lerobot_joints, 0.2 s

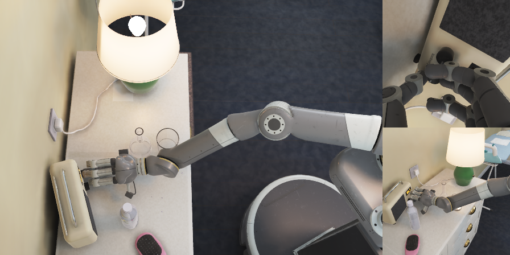R joints -39 102 45 44 -33 -38 -30, 532 819 78, 38 92 -12, -34 26 90, 20, tips 0 -45 178, 30 -20 143, 0 -2 168, -30 -20 143. Torso joints 862. Camera 34 813 1423, 33 -26 -91, -48 -87 8
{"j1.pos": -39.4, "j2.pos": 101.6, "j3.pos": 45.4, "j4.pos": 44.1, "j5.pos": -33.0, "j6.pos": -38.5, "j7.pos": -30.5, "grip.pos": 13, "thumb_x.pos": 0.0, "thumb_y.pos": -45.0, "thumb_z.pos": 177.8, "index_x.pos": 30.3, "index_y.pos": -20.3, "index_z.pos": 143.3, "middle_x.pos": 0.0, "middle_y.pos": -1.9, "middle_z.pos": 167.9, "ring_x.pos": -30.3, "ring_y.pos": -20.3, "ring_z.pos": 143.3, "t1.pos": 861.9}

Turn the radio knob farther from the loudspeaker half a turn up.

{"j1.pos": -38.1, "j2.pos": 101.6, "j3.pos": 49.1, "j4.pos": 45.5, "j5.pos": -29.7, "j6.pos": -35.6, "j7.pos": -25.3, "grip.pos": 3, "thumb_x.pos": 0.0, "thumb_y.pos": -23.7, "thumb_z.pos": 173.9, "index_x.pos": 30.3, "index_y.pos": -20.4, "index_z.pos": 144.0, "middle_x.pos": 0.0, "middle_y.pos": -19.5, "middle_z.pos": 156.0, "ring_x.pos": -30.3, "ring_y.pos": -20.4, "ring_z.pos": 144.0, "t1.pos": 861.9}
